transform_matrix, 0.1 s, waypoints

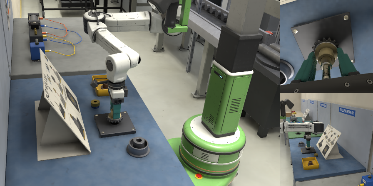R 687 273 71, -1 0 -100, -11 -99 0, 48. Base. Camera 1044 1353 816, -34 -80 -49, -93 35 8
matrix: 0.994 -0.111 -0.007 0.687 -0.111 -0.994 -0.002 0.273 -0.007 0.002 -1.000 0.071; gripper: 0.048
base: 0.000 0.000 0.000

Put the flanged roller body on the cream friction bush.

matrix: 0.995 -0.096 0.001 0.688 -0.096 -0.995 -0.003 0.273 0.001 0.002 -1.000 0.087
